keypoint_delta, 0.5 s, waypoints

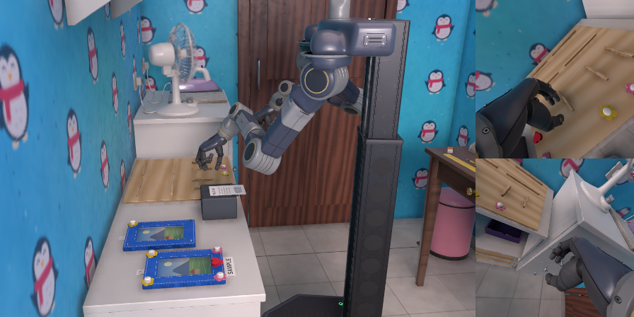R 102 546 1902, 0 100 0, -98 0 19, 31, tips 15 24 124, 24 70 126, 6 69 125, -10 40 66, -21 39 60. L -103 569 1552, 0 100 0, 100 0 -9, 27, tips 15 -25 125, 24 -67 125, 6 -68 125, -10 -40 66, -21 -39 60. Base. Camera 640, 0 33 94, 100 0 0

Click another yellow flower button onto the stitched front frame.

R500500500t500500500m500500500r499500500l501500500 L551518580495500510504500493t500500500i500500500m500500500r500500500l500500500 B500500500
